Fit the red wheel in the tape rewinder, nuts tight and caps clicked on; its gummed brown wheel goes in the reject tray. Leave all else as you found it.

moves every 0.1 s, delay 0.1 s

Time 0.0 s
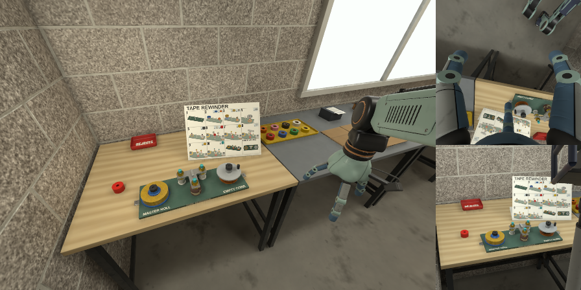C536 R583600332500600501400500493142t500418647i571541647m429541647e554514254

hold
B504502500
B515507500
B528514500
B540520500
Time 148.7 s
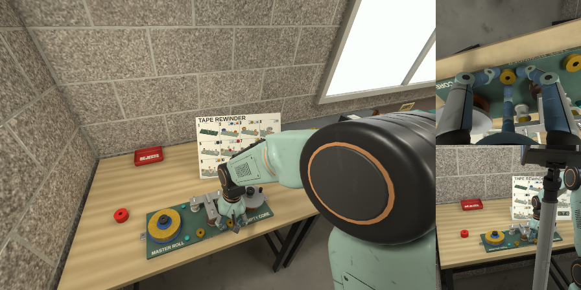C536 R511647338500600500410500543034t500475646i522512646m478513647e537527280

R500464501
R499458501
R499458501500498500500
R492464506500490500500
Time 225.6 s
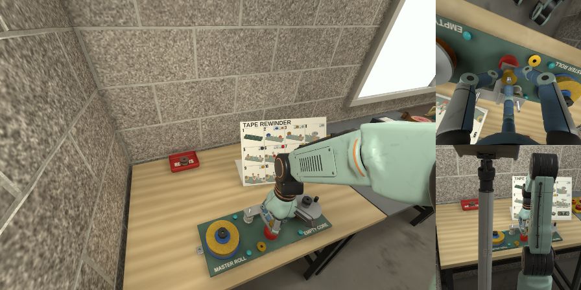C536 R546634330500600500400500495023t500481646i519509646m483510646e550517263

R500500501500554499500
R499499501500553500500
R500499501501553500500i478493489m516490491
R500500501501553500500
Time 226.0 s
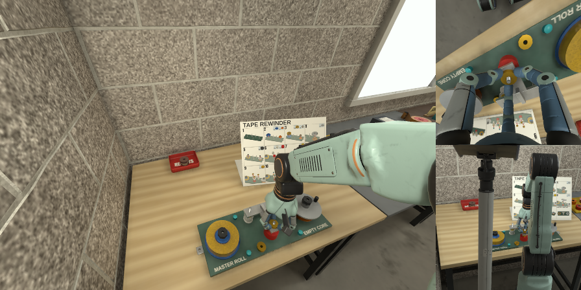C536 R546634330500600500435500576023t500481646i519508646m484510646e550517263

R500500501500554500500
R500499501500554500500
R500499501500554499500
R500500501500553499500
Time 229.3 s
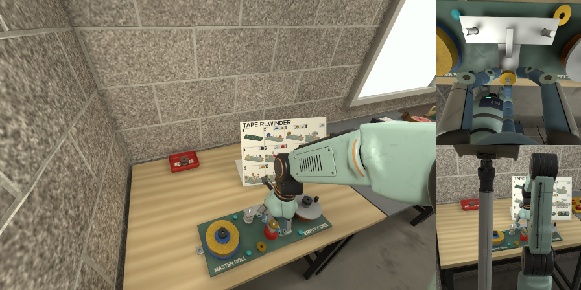C536 R546634330500600500600500494032t500476646i521512647m478512646e550517263

R500500500500446500500
R501500500500446500500
R500500500499446500500
R500500500499447501500
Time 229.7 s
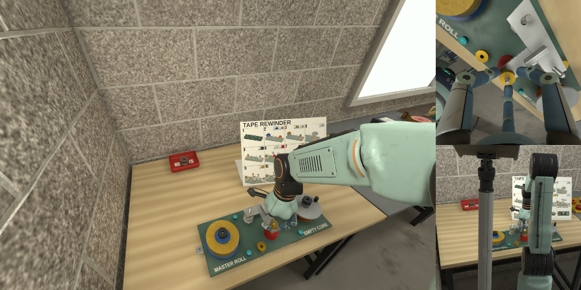C536 R546634330500600500565499576034t500475647i521512646m478512646e550517263

R500500500500446501500
R500500500500446500500
R500500500500446500500
R500500500500446500500
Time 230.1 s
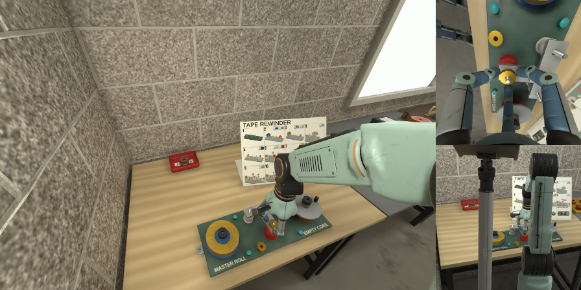C536 R546634330500600500499500600034t500475647i521512646m478512646e550517263

R500500500500447500500
R500500500500447500500
R500500500499447500500
R500500500499446500500
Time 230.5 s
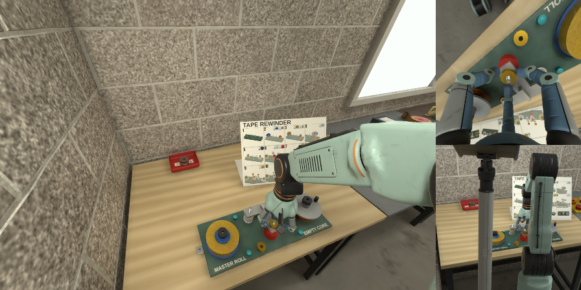C536 R546634330500600500427500568034t500475647i521512646m478512646e550517263

R500500500500446501500
R500500500500446501500
R500500500500446500500
R500500500500446500500
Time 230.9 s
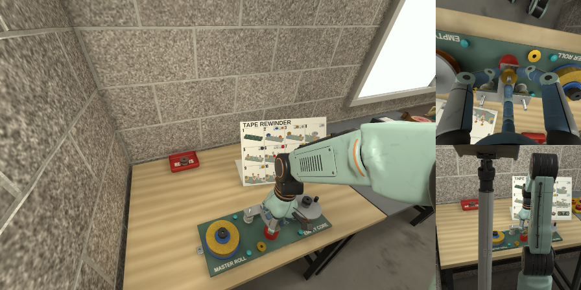C536 R546634330500600500400500493033t500475647i521512646m479512646e550517263

R500500500500447500500
R500500500500446500500
R500500500500447500500
R500500500500455501500
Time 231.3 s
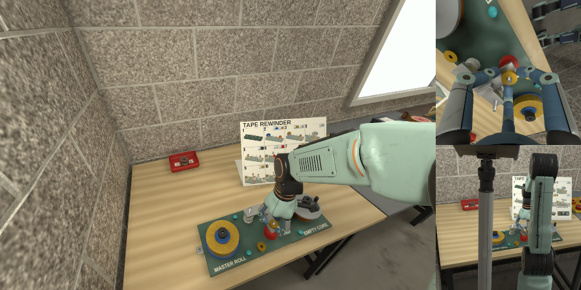C536 R546634330500600500438500422033t500475647i521512646m479512646e550517263

R500500500500465501500
R500500500500481500500
hold
hold
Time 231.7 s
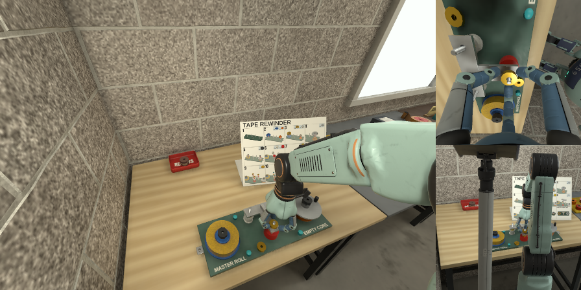C536 R546634330500600500485500401033t500475647i521512646m479512646e550517263

Rt500506500i496498500m504498500
R500500500500502500500
R500500500500505500500t500506500i496498500
R500500500500510500500t500506500i499500500m499500500
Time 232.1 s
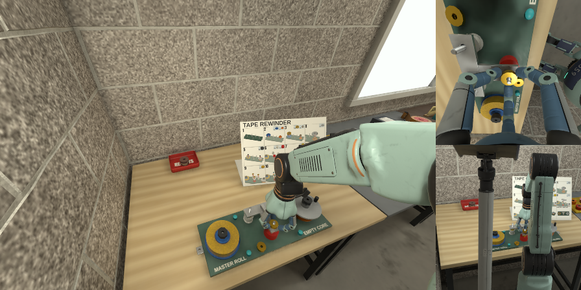C536 R546634330500600500483500401027t500480647i519511647m481511647e550517263

R500500500500520500500t500504498i495497498m504497498
R500501500500530500500t500509495i488493494m512492494
R500501499500540500500t500510494i485492492m515491493
R500500500500548499500i485493493m513492494
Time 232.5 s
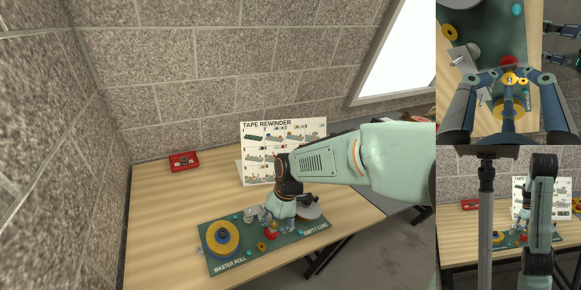C536 R546634330500600500456500410025t500482647i519510647m482511646e550517263

R500500500500552499500t500511495i485493493m513492494
R500500500500554500500t500512495i483492492m515491493
R500499500500554500500t500514493i481492490m516490491
R499500500500554500500i480491489m517490490
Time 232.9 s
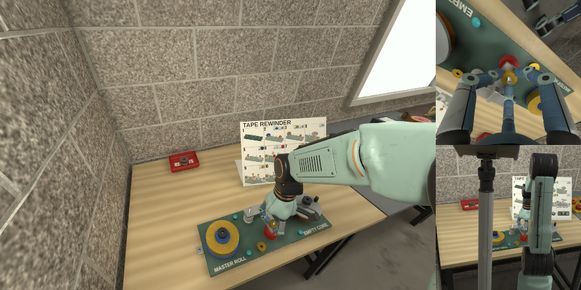C536 R547634330500600500406500466023t500482646i519510646m483510646e550517264

R499500500500553499500
R499499501500553499500i480492490m516490491
R499500501500553500500
R500500501501554500500
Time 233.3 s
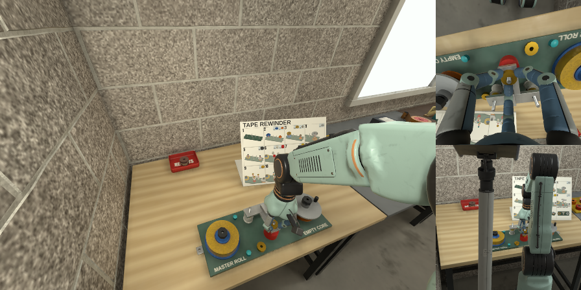C536 R546634330500600500411501545023t500481646i518509646m483510645e550517264

R500499501501554500500
R499499501500553500500
R500500502500554500500
R500500502500553500500
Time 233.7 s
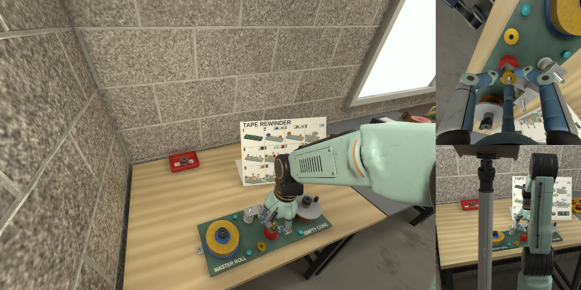C535 R546634330500600500471500596023t500481646i518509646m483510645e550517264

R500499502500553499500
R500499502500554499500
R500500501501554500500
R501500501501554500500
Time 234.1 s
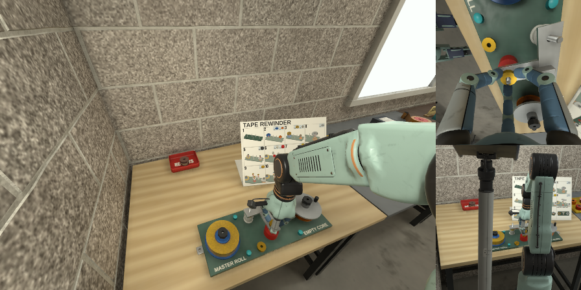C535 R546634330500600499550501587023t500481646i518509646m482509646e550517264

R501499501500553499500
R501499501500553499500
R501500501501553500500
R501500501501553500500
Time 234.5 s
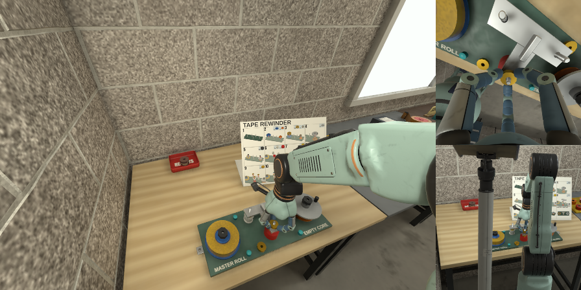C536 R546635330500600499597500523023t500481646i517509646m482509646e550517264

R501499501500554499500t500515493m518492491
R501499501500553499500
R501500501500554500500
R501500500500552500500
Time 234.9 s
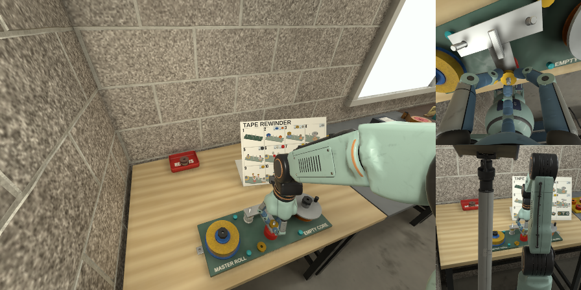C536 R546635330500600500584500445023t500481646i517510646m482510646e550517264

R501499500500544499500
R501500500500534499500
R501500500500519500500
hold
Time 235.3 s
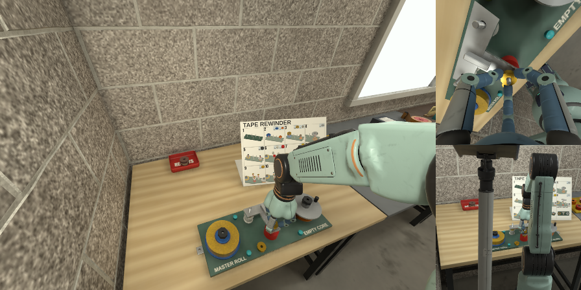C536 R546635330500600500528500404023t500482646i517510646m482510646e550517264

R500499500500501500500
hold
hold
R500500500500497500500t500511495i486493493m514493493
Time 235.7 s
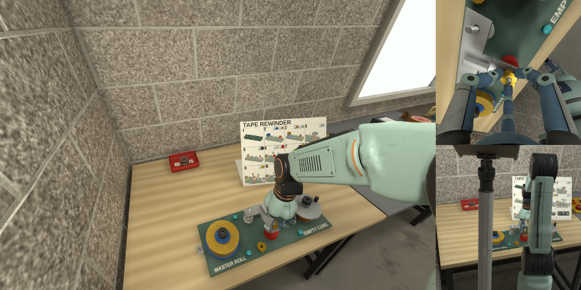C536 R546635330500600500526500403023t500482646i517510646m482510646e550517264

R500500500500493500500t500504498i495498498m505498498
R501499500500483500500t500499500i501500500m499501500
R500500500500472500500t500497500i503501500m498502500
R500500500500460500500t500496500i504501500m498502500
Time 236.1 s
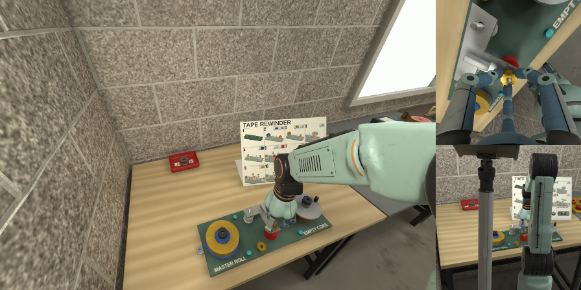C536 R546634330500600500539500408025t500481646i518511646m480510646e550517264

R500500500500451500500
R500500500500447500500i501500500m499501500
R500500499500446501500t500498500m500501500
R500500500500446501500i501500500
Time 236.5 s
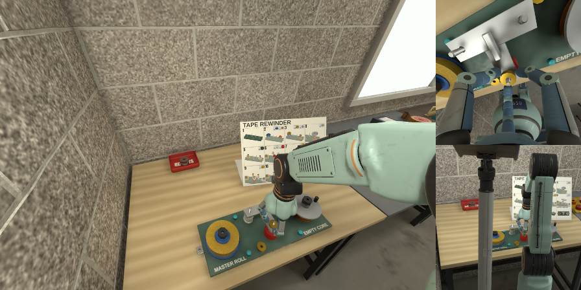C536 R546635330500600500589500454032t500477646i521512646m478512646e550517264

R500500500500447500500i501501500
R500500500500446500500t500499500
R500500500500446501500
R500500500500447501500
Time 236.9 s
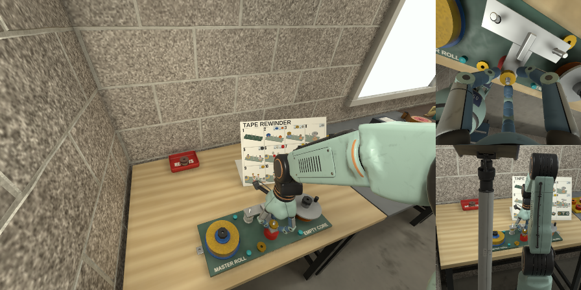C536 R546634330500600500594500534034t500475646i522512646m478512646e550517263

R500500500500446500500
R500500500500446500500
R500500500499446500500i501500501
R500500500499446500500
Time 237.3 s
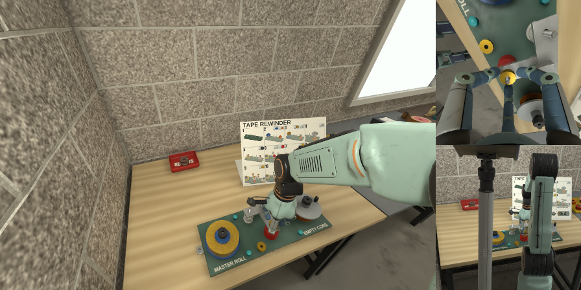C536 R546634330500600500530500595034t500475646i522513646m478512646e550517264

R500500500500446500500
R500500500500447500500
R500500500500446501500
R500500500500446501500
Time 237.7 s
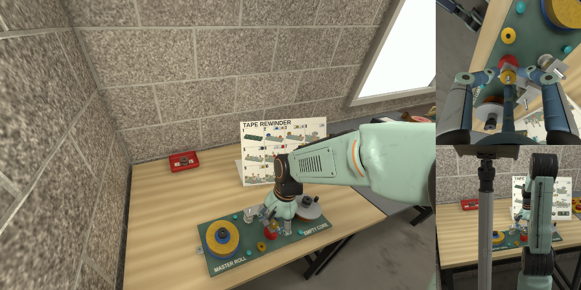C536 R546634330500600500460500591034t500475646i522513647m478513646e550517264

R500500500500447500500
R500500500500447500500
R500500500500446500500
R500500500500446500500
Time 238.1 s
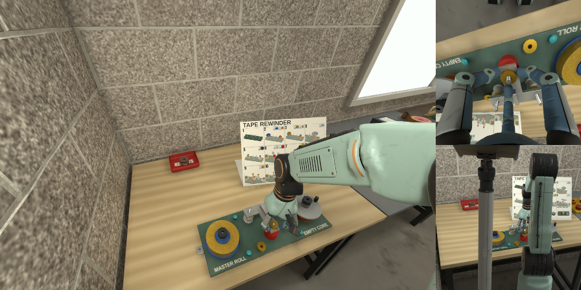C536 R546634330500600500406500533034t500475646i522513647m478512646e550517263

R500500500500447500500
R500500500500446500500
R500500500500446500500
R500500500500447500500
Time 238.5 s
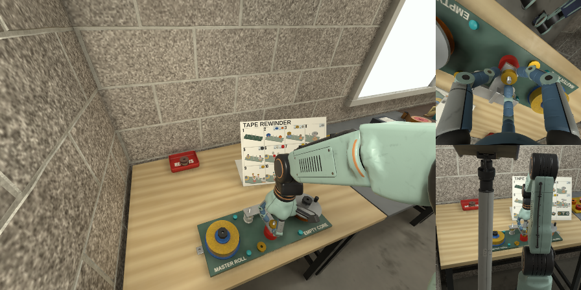C536 R546634330500600500412500453034t500475646i522513647m479512646e550517263

R500500500500448500500
R500500500500455500500
R500500500500465500500
R500500500500481500500
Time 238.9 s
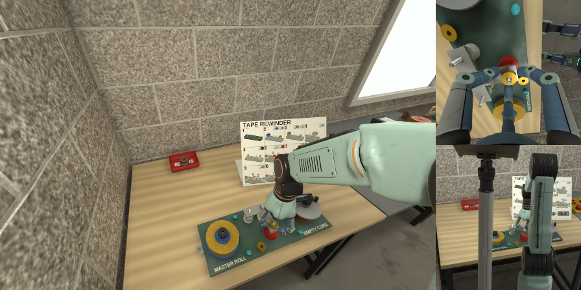C536 R546634330500600500468500405034t500475646i522513647m479512646e550517263

R500500500500494500500
hold
hold
Rt500504500i495497499m503498500
R500500500500502500500
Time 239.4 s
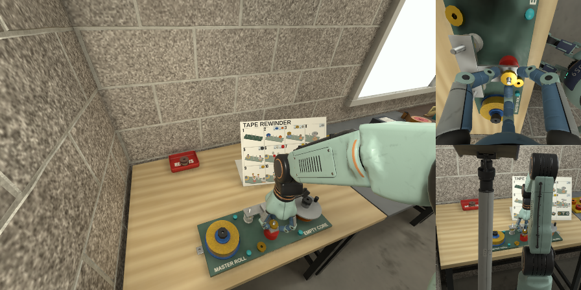C536 R546634330500600500485500401034t500475646i522513647m479512646e550517263

R500500500500505500500t500504500i496497500m504498500
R500500500500510500500t500504500i496498500m499500500
R500500500500520500500t500504500i501500500m499500500
R500501500500529500500t500501500i498499499m502499499
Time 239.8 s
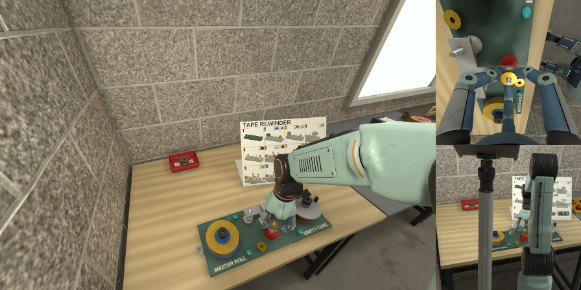C536 R546634330500600500473500404027t500480647i519510647m480512647e550517263

R500501500500540500500t500505498i491496496m510494496
R500500500500549500500t500510495i482492492m516490493
R500500500500552500500t500514493i478490489m519489490
R500500500500554500500i479490489
